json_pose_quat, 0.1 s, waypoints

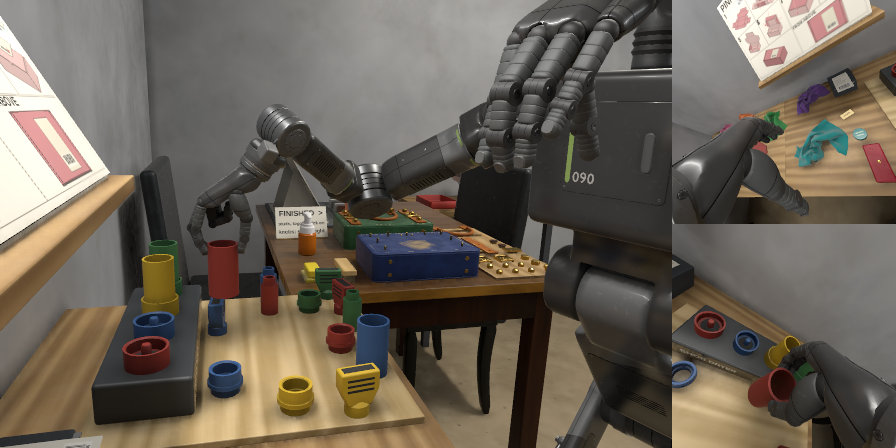R 517 -408 197, -1 0 -100, 87 -50 -1, 43, tips 16 17 124, 24 76 125, 5 75 125, -10 41 59, -22 40 53. L 468 160 405, 0 0 -100, -100 0 0, 96, tips 15 12 123, 21 -106 124, 4 -106 125, -13 -107 122, -28 -104 102. Base. Camera 821 406 434, -54 -81 -22, -84 55 2
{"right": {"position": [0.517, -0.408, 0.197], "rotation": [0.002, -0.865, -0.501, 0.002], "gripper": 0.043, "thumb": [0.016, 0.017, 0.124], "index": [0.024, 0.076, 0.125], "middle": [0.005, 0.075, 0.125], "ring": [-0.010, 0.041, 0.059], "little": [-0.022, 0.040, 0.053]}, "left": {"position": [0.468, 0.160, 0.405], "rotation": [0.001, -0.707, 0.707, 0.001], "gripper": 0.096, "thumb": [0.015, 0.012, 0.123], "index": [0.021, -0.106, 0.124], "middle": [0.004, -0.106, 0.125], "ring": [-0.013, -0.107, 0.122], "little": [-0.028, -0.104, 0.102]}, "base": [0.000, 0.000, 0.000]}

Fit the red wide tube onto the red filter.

{"right": {"position": [0.599, -0.348, 0.217], "rotation": [-0.003, -0.868, -0.496, 0.000], "gripper": 0.028, "thumb": [0.018, 0.050, 0.115], "index": [0.022, 0.057, 0.121], "middle": [0.005, 0.057, 0.119], "ring": [-0.010, 0.042, 0.057], "little": [-0.022, 0.042, 0.051]}, "left": {"position": [0.468, 0.160, 0.406], "rotation": [0.000, -0.707, 0.707, 0.001]}}
